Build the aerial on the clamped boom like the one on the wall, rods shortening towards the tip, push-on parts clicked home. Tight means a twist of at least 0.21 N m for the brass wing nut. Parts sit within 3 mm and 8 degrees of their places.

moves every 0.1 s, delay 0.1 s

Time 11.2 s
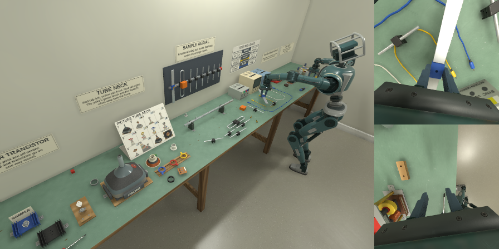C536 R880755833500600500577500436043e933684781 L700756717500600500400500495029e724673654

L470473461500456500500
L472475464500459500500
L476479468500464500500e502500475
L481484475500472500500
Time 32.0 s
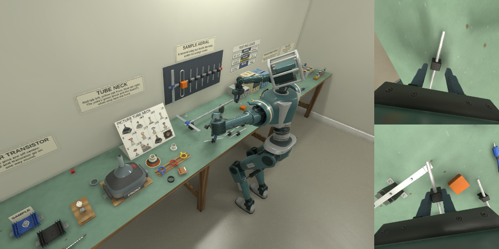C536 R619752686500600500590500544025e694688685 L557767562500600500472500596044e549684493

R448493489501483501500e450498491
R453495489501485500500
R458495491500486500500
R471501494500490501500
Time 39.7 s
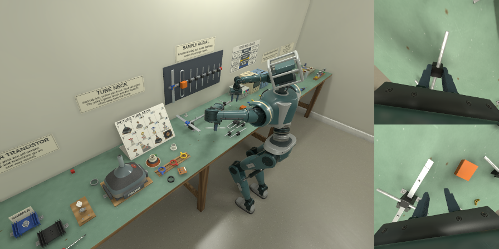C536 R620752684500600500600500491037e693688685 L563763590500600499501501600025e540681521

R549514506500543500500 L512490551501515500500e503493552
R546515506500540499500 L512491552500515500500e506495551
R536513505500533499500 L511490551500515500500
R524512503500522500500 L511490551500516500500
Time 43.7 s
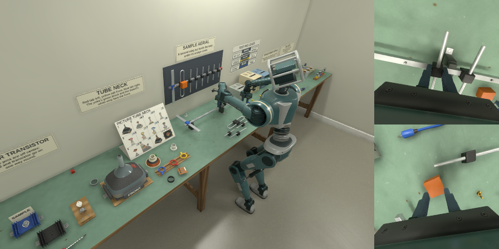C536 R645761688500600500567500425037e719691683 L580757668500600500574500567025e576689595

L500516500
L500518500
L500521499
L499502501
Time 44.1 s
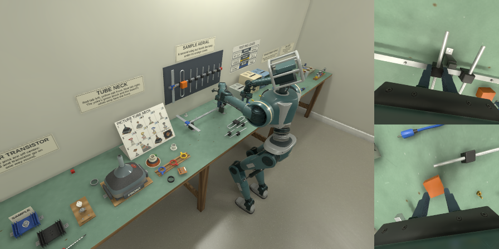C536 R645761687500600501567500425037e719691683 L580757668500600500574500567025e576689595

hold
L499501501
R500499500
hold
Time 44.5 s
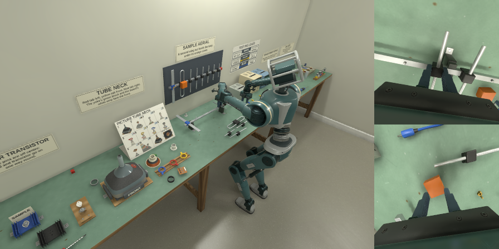C536 R645761688500600500567500425037e719691683 L580757668500600499574500567025e576689595

hold
L499499500
L499497500
L499496500
hold
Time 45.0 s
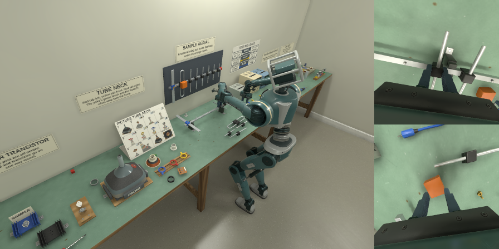C536 R645761688500600500567500425037e719691683 L580757668500600499574500567025e576689595

hold
L500500500
hold
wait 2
L500500499500500500515
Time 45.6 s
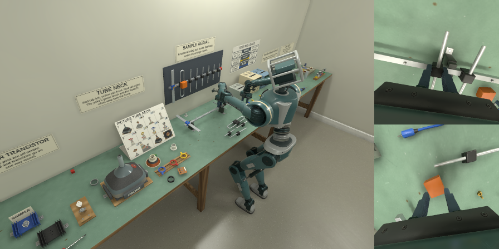C536 R645761688500600500567500425037e719691683 L580757668500600499574500567025e576689595

hold
hold
hold
L501495500
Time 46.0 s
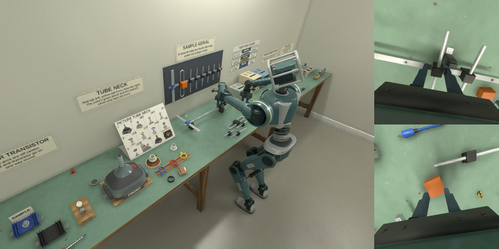C536 R645761688500600500567500425037e719691683 L580757668500600499574500567040e575689595

L501484499500498500500
L505476493500492500527
L516479480500477500500
L527489467500464499500
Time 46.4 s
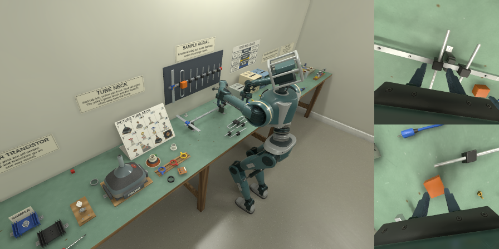C536 R645761688500600500567500425037e719691683 L582751666500600499568500573053e573685594

L532497460500457499500
L534502458500454500500
L536506456500451500500
L536511456500451499500
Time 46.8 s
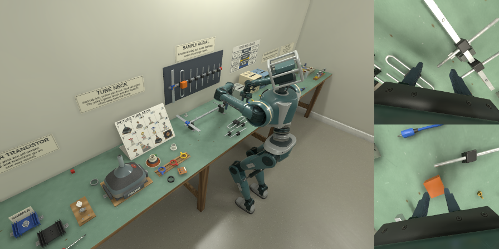C536 R645761688500600500567500425037e719691683 L597750647500600500504500600067e562678583

L534519459500454499500e494496493
L532526461499457499500e499501499
L528530466499462500500
L522530473500469500500
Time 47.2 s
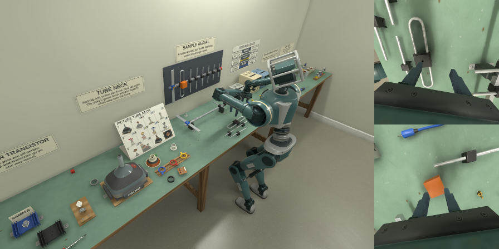C536 R645761688500600500567500425037e719691683 L609757633500600500451500587067e560677582

L515525482500479499500
L508518490500488499500
hold
hold
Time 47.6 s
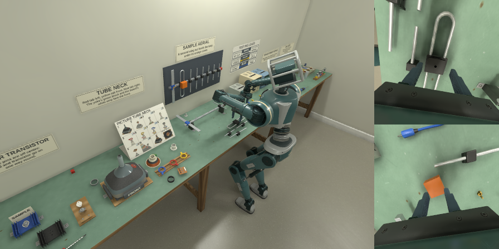C536 R645761688500600500567500425037e719691683 L614767626500600500430500571067e561681583

hold
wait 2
L500508500
L501516500
L502518499
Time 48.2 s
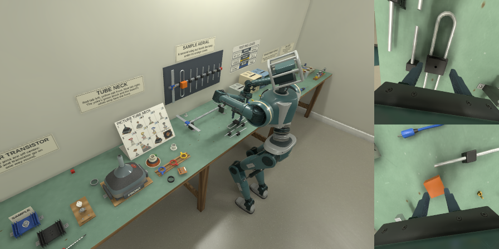C536 R645761688500600500567500425037e719691683 L614769626500600500430500571067e561684583

L501514500
L500509500
hold
hold
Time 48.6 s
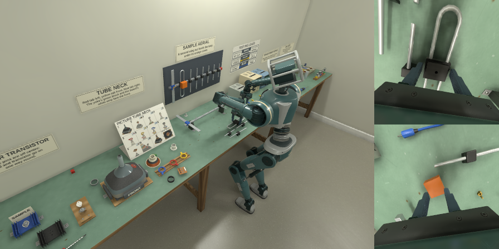C536 R645761688500600500567500425037e719691683 L615774626500600500430500571067e562686584

L500499500499500500479
hold
hold
hold
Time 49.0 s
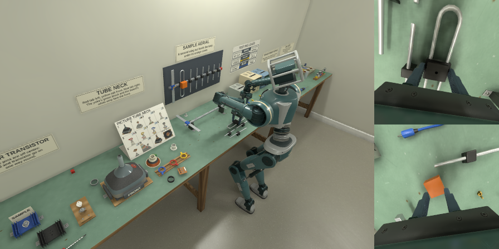C536 R645761688500600500567500425037e719691683 L615774626500600499430501571055e562686584

hold
hold
L500490500501500501500
L498479500501501501500
L488469499500506500500
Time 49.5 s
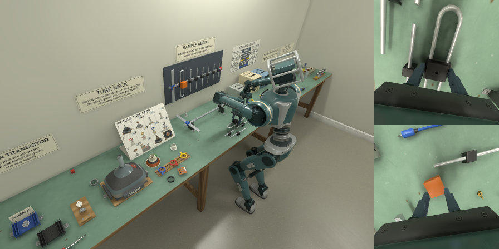C536 R645761688500600500567500425037e719691683 L615771626499600500430499571055e562685584

R500500498500500500507 L476467497500512500500
R497501490 L462472495500519500500
R495501479 L453480494500524500500
R492502467 L448486494499525500500e480489467
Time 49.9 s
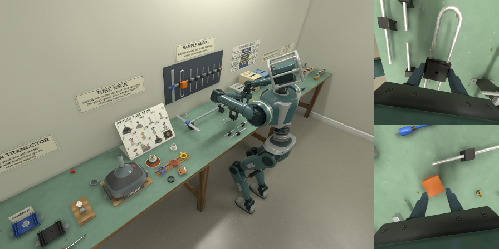C536 R644761685500600500567500425044e718691683 L603759625500600501446499584055e556677576

R490502458 L447486494499526501500
R488503452 L447486494500527501500
R487503448 L447486495500527501500
R487503447 L447487494500526500500
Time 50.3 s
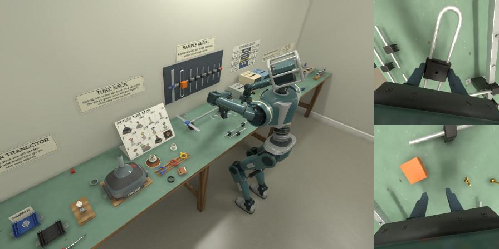C536 R640762667500600501567500425044e714692684 L581753622500600501481499598055e548674562

R487503447 L447487494500527500500
R487503448e463506500 L447488494500527501500
R487503448 L447489495500527501500
R487502447 L447490494499527501500
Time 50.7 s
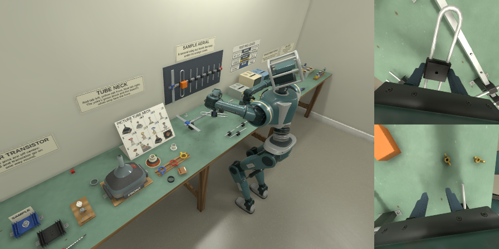C536 R635763645500600501567500425044e700696684 L559748620500600501519499598055e543674550

R488503448 L447491494500527501500
R488503452 L446492494500528501500e498500491
R490503459 L447494494500527501500
R493505471 L452497495499525501500
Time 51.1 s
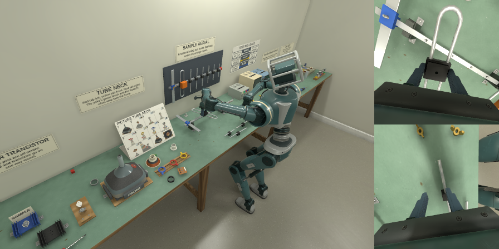C536 R630765622500600500567500425044e678701680 L534745617500600501559499581055e542675543

R496508483 L459501495500521501500
R498506493 L474508497500513501500
L489512499500506501500
L498510501
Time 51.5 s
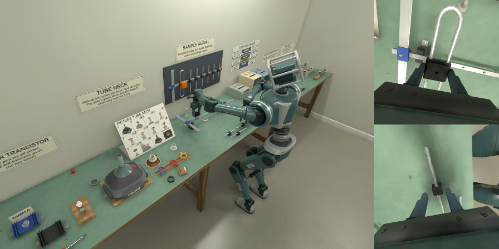C536 R628767618500600500566500425044e674703678 L522747615500600500574500567055e542678544

L500504501500501500500
hold
hold
hold
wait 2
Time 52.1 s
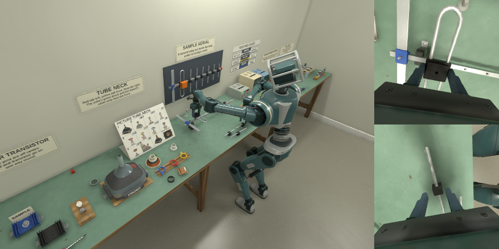C536 R628767618500600500567500425044e674703678 L522748615500600500574500567055e542679544

L500501500
L500503501
L500504501
L500505500
L500505500
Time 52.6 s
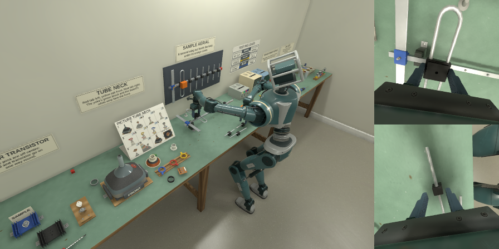C536 R628767618500600500567500425044e674703678 L522750615500600500574500567055e542679545

L500506500
L500506500
L500506500
L500505500
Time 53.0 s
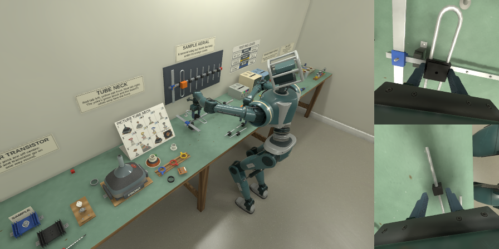C536 R628767618500600500567500425044e674703678 L522753615500600500574500567055e542680545

L500505500
L500505500
L500505500
L500505500
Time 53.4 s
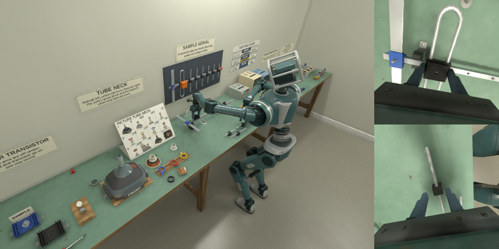C536 R628767618500600500567500425044e674703678 L522754615500600500574500567055e542681545

L500506500
L500506500
L500505500
L500505500
